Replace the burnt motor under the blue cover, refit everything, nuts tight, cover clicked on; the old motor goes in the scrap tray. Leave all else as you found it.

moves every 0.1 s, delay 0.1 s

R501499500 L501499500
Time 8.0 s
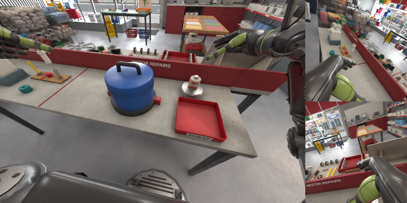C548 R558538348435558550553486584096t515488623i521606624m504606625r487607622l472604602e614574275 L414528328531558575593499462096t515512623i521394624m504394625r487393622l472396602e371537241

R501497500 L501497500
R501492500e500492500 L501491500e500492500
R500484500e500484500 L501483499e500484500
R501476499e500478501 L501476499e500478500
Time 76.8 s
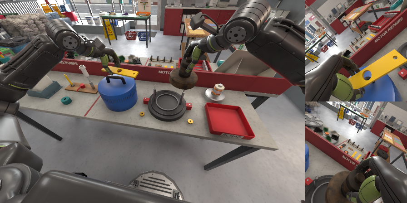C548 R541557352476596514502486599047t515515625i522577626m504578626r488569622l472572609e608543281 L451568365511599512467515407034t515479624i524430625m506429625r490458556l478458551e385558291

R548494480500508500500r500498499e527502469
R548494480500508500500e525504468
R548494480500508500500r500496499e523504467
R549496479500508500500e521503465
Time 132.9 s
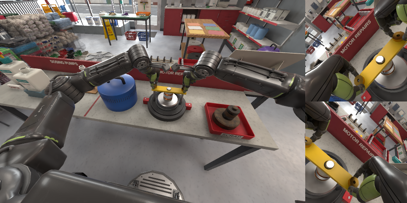C548 R544591355500600501505499600011t517528624i515564625m507545562r490543556l478542551e605548285 L502591363500600500457500410011t519472624i516435625m507455563r490457556l478458551e421564317

R500498498500507500500 L499498499500507500500t493468486
R500498498500514500500t506531487 L498498500500514500500
R499498499500517500500 L498498500500517500500
R499498499500518500500t505530488i506471488 L498498500500518500500
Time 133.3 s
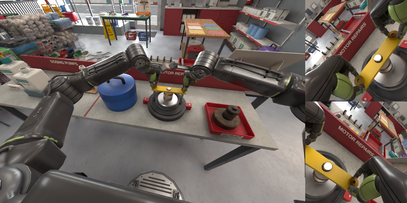C548 R544591355500600501518499598011t517528624i515565625m507545562r490543556l478542551e604547286 L502591363500600499446499416011t519472624i515435625m507455563r490457556l478458551e420564317

R499498498500518500500t505530488 L498498500500518500500
R499498498500516499500 L498498500500517499500
R500498499500510499500 L499498500501511499500
Rt506529489i505472488 L499498500501505500500t491467486i506534484
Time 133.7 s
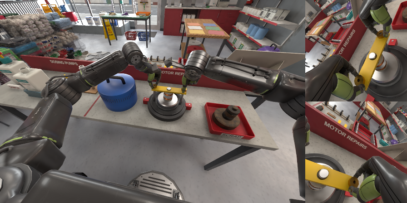C548 R544591355500600501541499591011t515529624i515565625m507545562r490543556l478542551e599547289 L502591363500600499428500430011t519472624i515435625m507455563r490457556l478458551e418565316

R500498498500501500500
hold
Rt506531487i503469485
Rt505533486i502466484 Lt494481494i504520493
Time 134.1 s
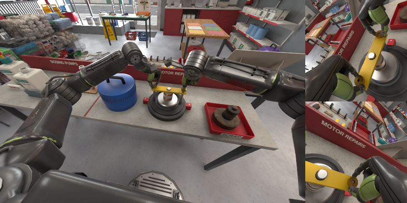C548 R544591355500600501542499591011t517529624i520565626m507545562r490543556l478542551e598546290 L502591364500600500427500431011t519472624i515436625m507455563r490457556l478458551e418565316

Ri503467484 L498497500t499498500i500502500
Rt507533486i506468486 L499497500500501500500t500502500i500498500
Rt508532487i506469486 L499497499t499504500i499496500
R500498499500501500500 L499497499500501500500t498508499i500491499m500500502r500501502l500501501
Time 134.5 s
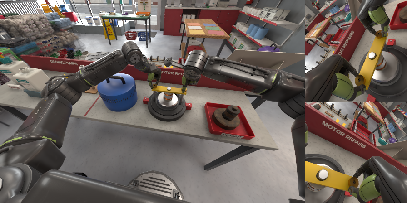C548 R544591355500600501542499591011t515529624i516565625m507545562r490543556l478542551e598546290 L502591364500600500427500432015t520474625i515433626m507455563r490457556l478458551e418565316

R500498499500504500500t507531487i505470486 L500498498500504500500t496512499i500488499m500501506r500502503l501502503
R500498498500506500500 L501499497500505500500t496508500i500492500m500502507r501503504l501503504
R500498498500506500500t507530488i505471487 L502500497500506500500t497503500m500501507r500501506l501501505
R500498498500506500500t507531487i505469486e496496502 L501500498500506500500m500500505r500500504
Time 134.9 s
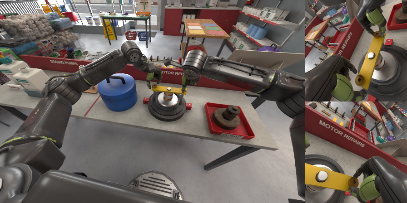C548 R544591355500600501546499589011t515529624i516565625m507545562r490543556l478542551e597546290 L502590363500600500424500435030t517484624i515423625m507457568r490459559l478460554e418565316

R500498498500506500500t508533486i505468485 L501500498500506500500m500499504r500500502l500500503
R500498498500509500500 L500499498500508500500r500500502
R501498498500513500500 L500499498500512500500r500500502l500500502
R501498498500514500500 L500499498500513500500r500500502
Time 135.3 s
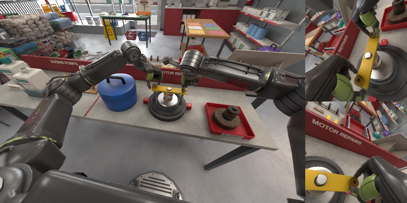C548 R544591355500600501556499583011t515529624i515565625m507545562r490543556l478542551e595545291 L502591363500600499417500445030t515484624i515422625m507456574r490459564l478461558e419566316

R500498498500511500500t508532487i506469487 L501499498500510500500r500500502
R500498498500508500500 L501499498500507500500
R501498498500507500500 L501499498501506500500
R501498498500507500500t508530488i505471487 L500499499500506500500
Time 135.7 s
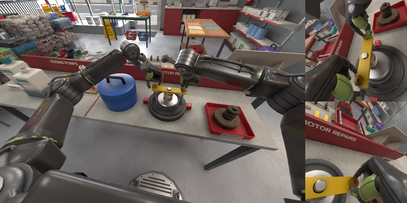C548 R544591355500600501567499574011t514529624i515565625m507545562r490543556l478542551e592546293 L502591363500600500409500457030t515484624i515422625m507456574r490459566l478461559e420566316

R501498498500507500500t508529489i505471488 L500498499500506500500
R500499499500498500500 L501499498500498500500
Rt508529489i502471487
hold
